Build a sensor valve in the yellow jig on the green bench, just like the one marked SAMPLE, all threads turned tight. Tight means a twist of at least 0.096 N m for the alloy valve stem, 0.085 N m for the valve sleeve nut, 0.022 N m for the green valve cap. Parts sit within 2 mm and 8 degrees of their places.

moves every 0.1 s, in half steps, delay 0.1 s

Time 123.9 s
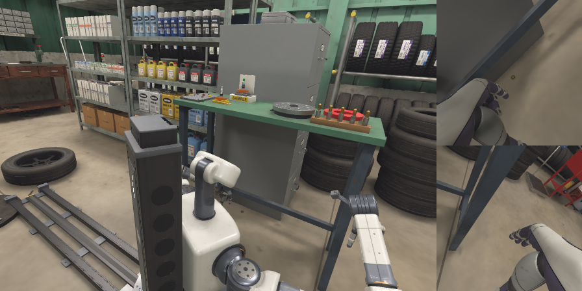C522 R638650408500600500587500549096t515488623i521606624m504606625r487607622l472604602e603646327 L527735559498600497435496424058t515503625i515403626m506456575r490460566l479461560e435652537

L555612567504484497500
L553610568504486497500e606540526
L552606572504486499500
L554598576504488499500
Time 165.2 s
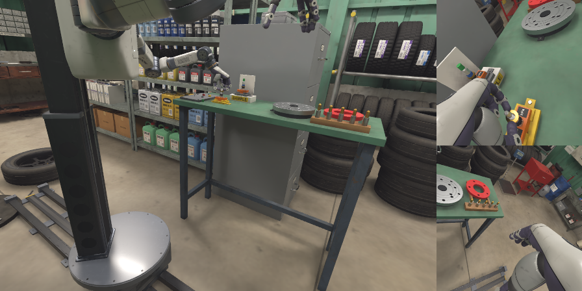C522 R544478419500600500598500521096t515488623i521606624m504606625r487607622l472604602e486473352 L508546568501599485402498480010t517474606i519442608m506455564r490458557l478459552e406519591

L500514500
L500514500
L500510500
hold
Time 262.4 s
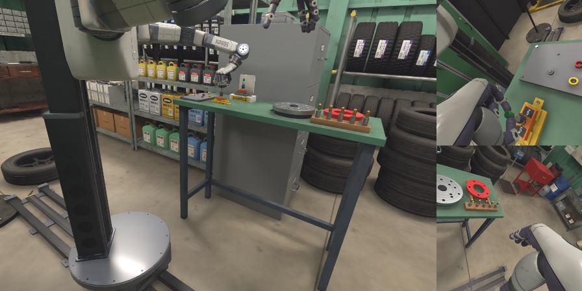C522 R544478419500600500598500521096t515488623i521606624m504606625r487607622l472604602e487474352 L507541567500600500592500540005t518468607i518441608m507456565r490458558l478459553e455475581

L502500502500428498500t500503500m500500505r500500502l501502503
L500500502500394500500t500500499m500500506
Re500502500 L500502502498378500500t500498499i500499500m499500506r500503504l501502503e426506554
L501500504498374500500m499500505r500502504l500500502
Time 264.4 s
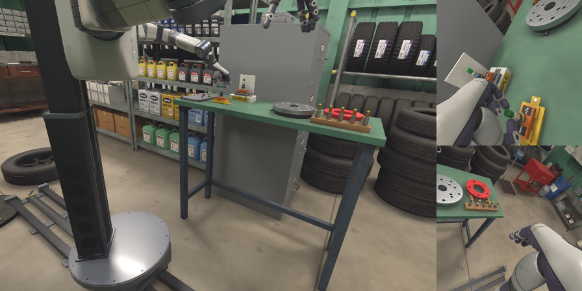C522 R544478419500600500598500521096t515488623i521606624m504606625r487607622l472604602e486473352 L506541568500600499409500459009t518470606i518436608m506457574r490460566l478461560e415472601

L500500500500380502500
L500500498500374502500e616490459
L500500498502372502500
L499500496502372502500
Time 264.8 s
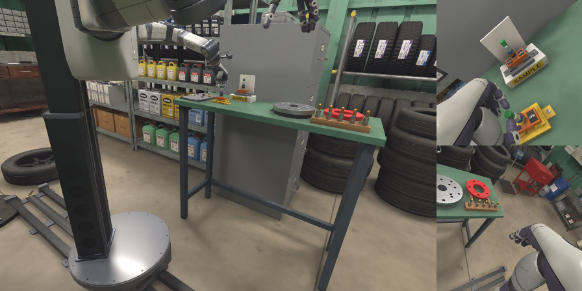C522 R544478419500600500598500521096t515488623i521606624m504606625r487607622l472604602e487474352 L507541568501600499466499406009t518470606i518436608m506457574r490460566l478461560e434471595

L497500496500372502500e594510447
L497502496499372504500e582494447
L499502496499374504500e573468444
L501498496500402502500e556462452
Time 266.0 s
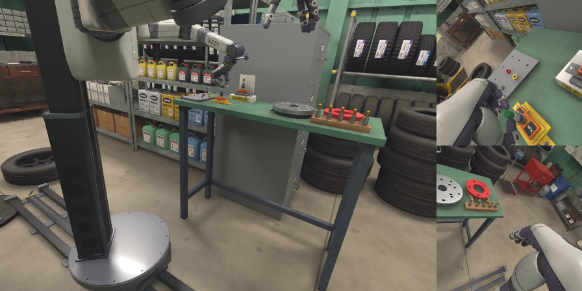C522 R544478419500600500598500521096t515488623i521606624m504606625r487607622l472604602e487474352 L507541567500600500566499425007t518469606i518437608m506456574r490460566l478461560e453468582

Li501505500
Li500505500
L500502500t500503499i500501499
Lt500499498i500503498m500500499r500500499l501499499
Lt501495496i501506496m500500497r500500497l501500497
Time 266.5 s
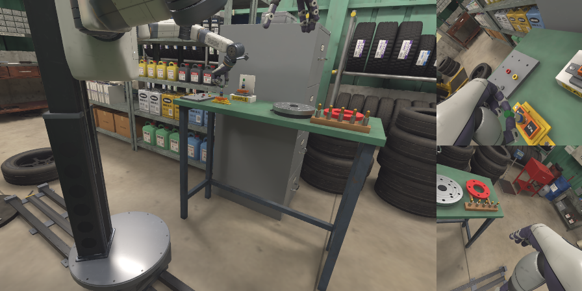C522 R544478419500600500598500521096t515488623i521606624m504606625r487607622l472604602e487474352 L506541567500600500566499425004t517467606i518441608m506456574r490460566l478461560e453468582

Lt501492496i501507496
Lt501494497i501506497m500500497r500500497l501500497
Lt500492498i501508497m500500497r500500497l501500497
Lm500500497
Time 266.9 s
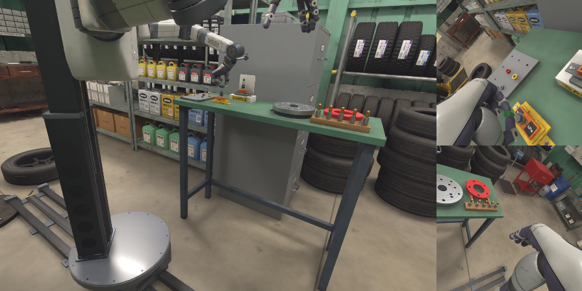C522 R544478419500600500598500521096t515488623i521606624m504606625r487607622l472604602e487474352 L506541567500600500566499425001t518466605i518442607m506456570r490460562l479461556e454468582

Lt501492497m500500497r500500497l500500498
L500502500500510500500m500500497r500500497l500500498
L500502500500524500500t501494497i501507497m500500497
L498502502500556500500t501495497i501505497m500500497r500499498l500499498
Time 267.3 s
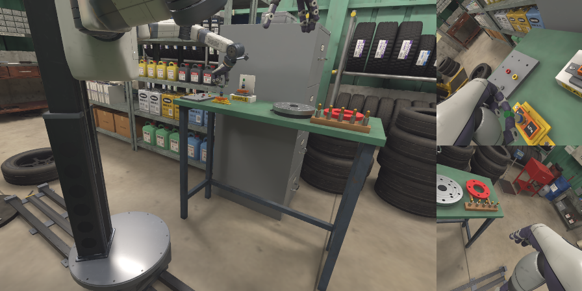C522 R544478419500600500598500521096t515488623i521606624m504606625r487607622l472604602e487474352 L506541567500600500563500422001t518466606i518442608m506456567r491460559l479461553e453467582

L501502504500590500500t501494497i501506497m500500497e461480527
L499502504500616500500m500499498r499499498
L500500502500624500500t501493497i502507497r499499499l500499499e427478546
L500502502500626500500t501492496i502508496m500499499r499499499
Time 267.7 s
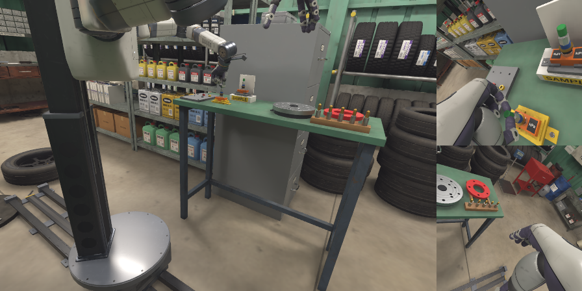C522 R544478419500600500598500521096t515488623i521606624m504606625r487607622l472604602e487474352 L507541568500600500520500402001t518466606i518443608m506456563r490459557l479460552e447465586

L500502502500624500500l500499499
L500502502500626500500t501491496r500498499
L502502502500626500500
L502500502500620498500
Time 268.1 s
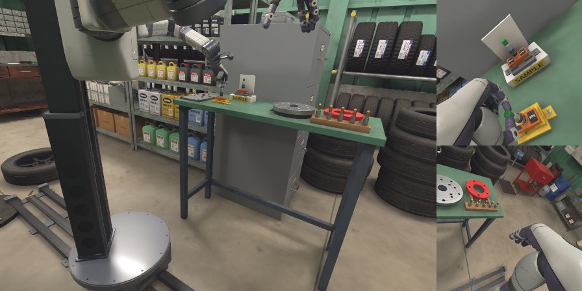C522 R544478419500600500598500521096t515488623i521606624m504606625r487607622l472604602e487474352 L507541568500600500434500425002t518466606i520443608m506455563r490457556l478459551e424466598

L502500502500608498500
L500502502498598500500
L502502502498588500500
L502502502498578500500
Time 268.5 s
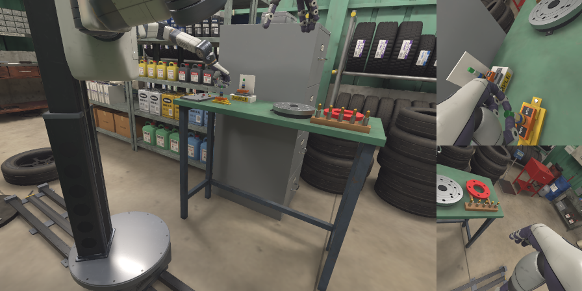C522 R544478419500600500598500521096t515488623i521606624m504606625r487607622l472604602e487474352 L507541568500600501402500479002t517465606i520442608m506455563r490457556l478459551e413469601

L502502502498572500500
L502502502500572500500
L502502500500572500500e508522501
L502502500500574500500
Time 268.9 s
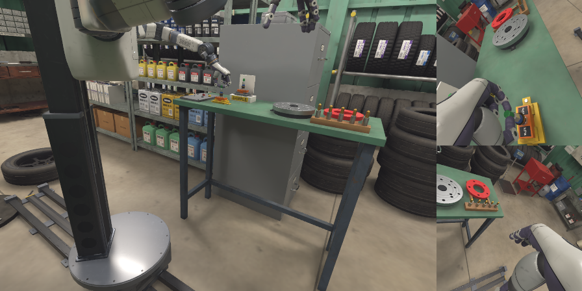C522 R544478419500600500598500521096t515488623i521606624m504606625r487607622l472604602e487474352 L507541568500600500404500528002t517465606i520442608m506455563r490457556l478459551e410470602

L500502500500578500500
L502500500500588500500
L502500498500598500500
L502500498500610500500
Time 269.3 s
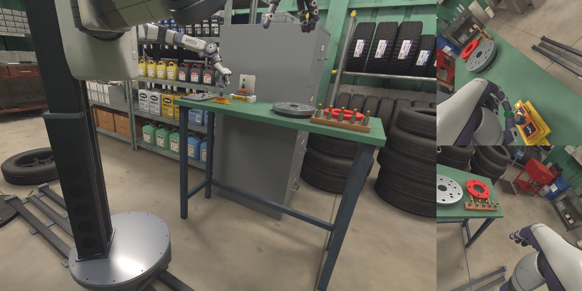C522 R544478419500600500598500521096t515488623i521606624m504606625r487607622l472604602e486473352 L507541568500600500429500571002t517465606i520442608m506455563r490457556l478459551e415474601

L500500498500618500500
L500500498498604500500
L500500498498576500500
L500500498500554500500e548498480
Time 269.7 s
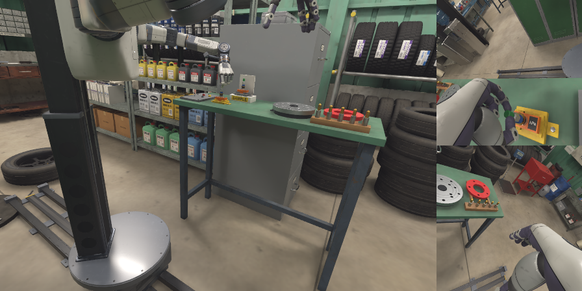C522 R544478419500600500598500521096t515488623i521606624m504606625r487607622l472604602e487473352 L508541567500600499499501600002t518465606i520442608m506455563r490457556l478459551e433478595

L500500500502546500500
L500500500502544500500
L500500500502544500500
L500502500500544500500
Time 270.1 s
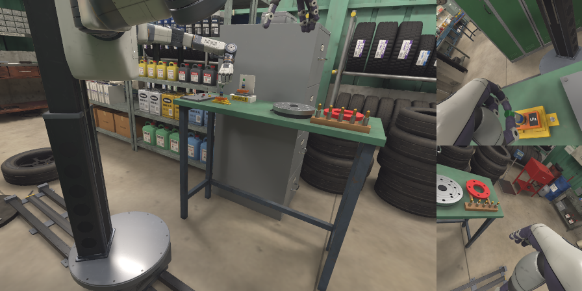C522 R544478419500600500598500521096t515488623i521606624m504606625r487607622l472604602e486473352 L508541567501600499529500596002t518465606i520442608m506455563r490457556l478459551e441478591

L498502500500542500500
Re500502500 L498502500500542500500e534494479
L498500500502544500500
L500500500502544502500
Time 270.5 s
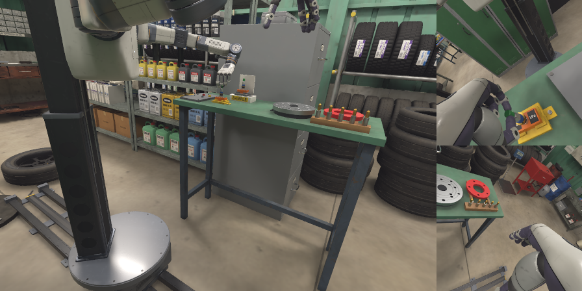C522 R544478419500600500598500521096t515488623i521606624m504606625r487607622l472604602e486473352 L507541567501600499551501586002t519465606i519442608m506455563r490457556l478459551e445478589

L500500500502542500500
L500502500500532500500
Lt500493497i501509495l500499500
hold
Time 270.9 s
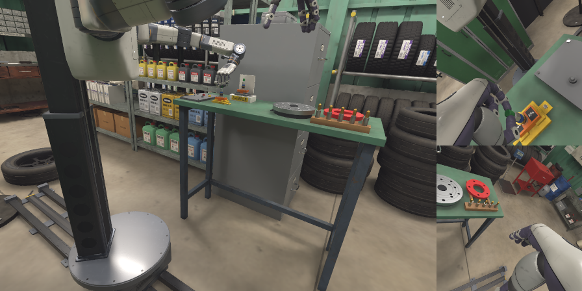C522 R544478419500600500598500521096t515488623i521606624m504606625r487607622l472604602e487473352 L507541567501600499572500569001t519465606i519442608m506455563r490457556l478459551e450477585

hold
L500500502502514500500
L500500500502528500500
L500500500500536500500
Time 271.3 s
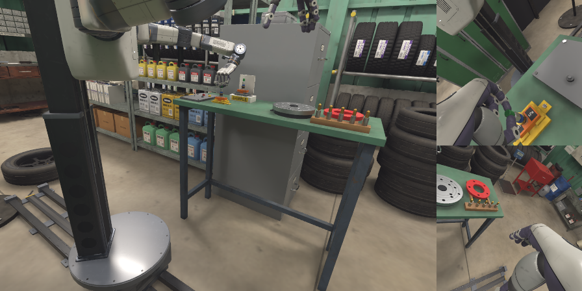C522 R544478419500600500598500521096t515488623i521606624m504606625r487607622l472604602e487473352 L507541567500600500577500564001t520465606i519442608m506455563r490457556l478458551e451477584

L500500500500534500500
L500500500500524500500
hold
hold
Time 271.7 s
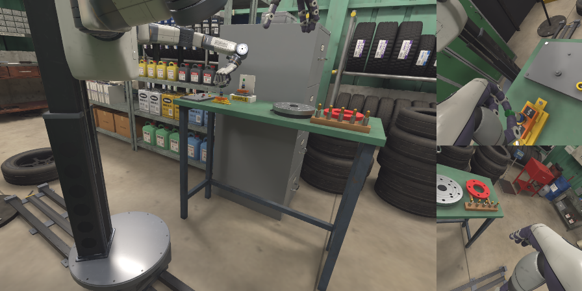C522 R544478419500600500598500521096t515488623i521606624m504606625r487607622l472604602e487473352 L507541567500600499588500548001t520465606i519442608m506455563r490457556l478458551e453477582

hold
L500502502t499496498i500505497
Lt501500500i500501500
Lt500502500i500498500
L500498500t500504500i500496500
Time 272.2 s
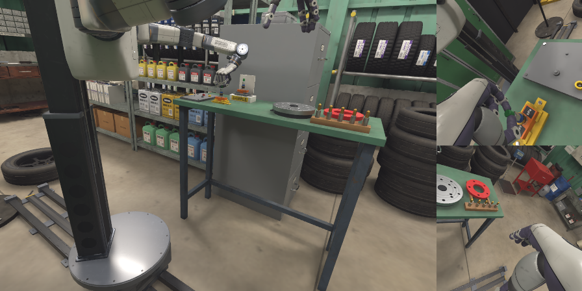C522 R544478419500600500598500521096t515488623i521606624m504606625r487607622l472604602e487473352 L507541567500600500588500548002t521466606i519442608m506455563r490457556l478458551e453477582

L500480500t498510500i499488500m500501503r500501502l500501501e498484500
L498456500500498500500t496517501i498481499m500501507r500500504l501503503e495476505
L492438497500486500500t496512501i498485499m500501508r500501504l500501504e485466512
L483436492500472500500t497508500m500501507r500503504l501502504
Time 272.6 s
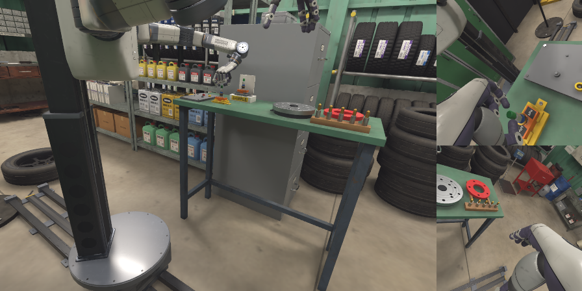C522 R544478419500600500598500522096t515488623i521606624m504606625r487607622l472604602e486473352 L507538567500600500588500548017t519476607i518431608m506456566r490457558l478459552e453475583

L472444488500448500500m500500505r500503504l501501506
L462452485500430500500i499500500r500500503
L453460482500414500500r500499503
L451462480498412500500m500500501r500500502e396488554
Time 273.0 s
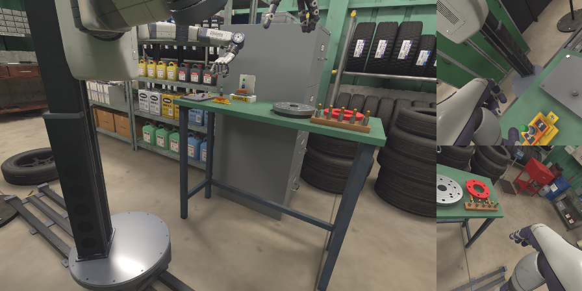C522 R544478419500600500598500521096t515488623i521606624m504606625r487607622l472604602e487473352 L502526564501600501565499576029t516483607i516423607m506456573r490459563l479461559e439471592

L455466480498414500500r500500502
L459470481498424500500
L470478484498440500500r500500501
L478482489498456500500
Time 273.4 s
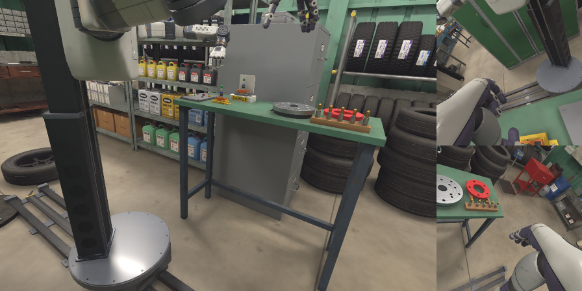C522 R544478419500600500598500521096t515488623i521606624m504606625r487607622l472604602e487474352 L494520561500600500523500597029t516484607i516423607m506457574r490459565l479461559e425470598

L487490496498476500500
L496496499500490500500
hold
hold
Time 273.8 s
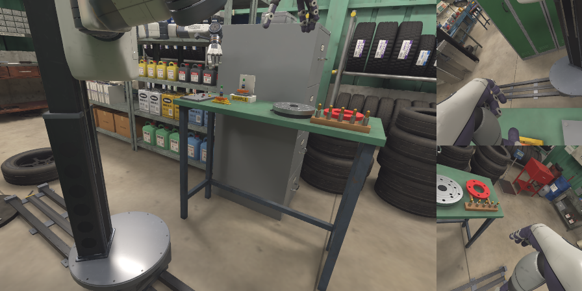C522 R544478419500600500598500521096t515488623i521606624m504606625r487607622l472604602e487474352 L491518560500600500503500600029t516484607i516423607m506457574r490460566l479461559e417470600

L500500500
hold
hold
hold
